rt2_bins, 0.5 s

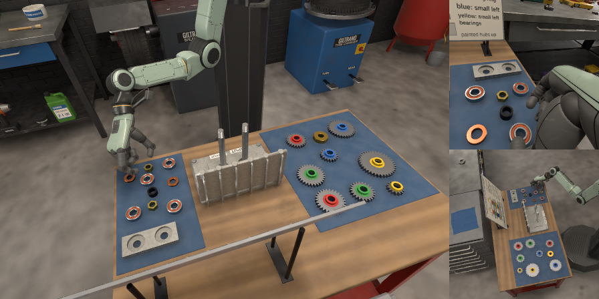R 624 -165 78, 6 40 -91, 98 -19 -1, 33, tips 21 20 134, 21 92 135, 8 52 90, -14 48 80. Base. Camera 1082 242 666, -68 -20 -70, -23 97 -6

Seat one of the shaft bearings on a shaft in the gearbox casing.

0 132 116 122 131 127 125 180 128 128 128 128 128 128 128 128 128 128 128 128 128 128 128
